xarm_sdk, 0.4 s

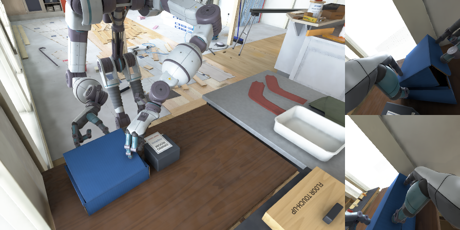R 597 -417 120, 93 5 -36, 5 -100 -1, 72, tips 21 -5 153, 21 121 155, 8 55 93. L 735 -296 109, 16 -27 -95, -50 81 -31, 27, tips 21 -25 153, 22 -91 154, 9 -54 93. Base. Camera 1277 -516 736, -64 47 -61, 58 82 3
right.set_servo_cartesian([596.8, -417.2, 119.7, -179.0, -68.8, 2.1])
right.set_gripper_position(515)
right.move_thumb(20.9, -4.7, 153.2)
right.move_index(21.3, 120.9, 154.8)
right.move_middle(8.5, 54.6, 92.9)
left.set_servo_cartesian([734.7, -295.9, 109.1, -161.9, -0.1, -148.6])
left.set_gripper_position(196)
left.move_thumb(21.0, -25.0, 153.0)
left.move_index(21.8, -91.4, 154.3)
left.move_middle(9.0, -54.2, 92.7)
base.move(0.0, 0.0, 0.0)

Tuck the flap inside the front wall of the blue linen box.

right.set_servo_cartesian([603.0, -416.5, 116.4, -179.5, -69.3, 2.2])
right.set_gripper_position(513)
right.move_thumb(21.0, -4.4, 153.5)
right.move_index(21.3, 121.1, 154.8)
right.move_middle(8.5, 54.7, 92.9)
left.set_servo_cartesian([734.3, -296.6, 107.8, -162.0, -0.2, -148.7])
left.set_gripper_position(193)
left.move_thumb(21.1, -24.9, 153.0)
left.move_index(21.8, -89.2, 154.2)
left.move_middle(8.9, -54.2, 92.8)
base.move(0.1, 0.0, 0.0)
